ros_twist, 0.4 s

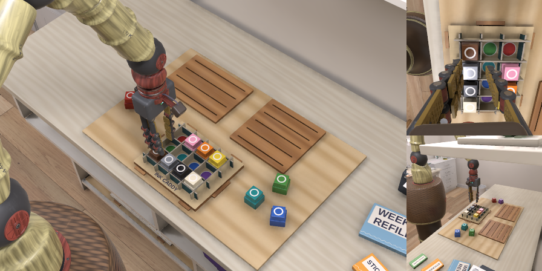R 457 -158 935, 1 0 -100, 87 -49 1, 37. Base. Camera -449 -526 2109, 61 18 -77, 20 -98 -7

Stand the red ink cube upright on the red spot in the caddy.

twist: {linear: {x: 0.191, y: 0.143, z: -0.019}, angular: {x: -0.01, y: 0.01, z: 0.63}}
gripper: {position: 0.042}
cmd_vel: {linear: {x: 0.000, y: 0.000}, angular: {z: 0.000}}
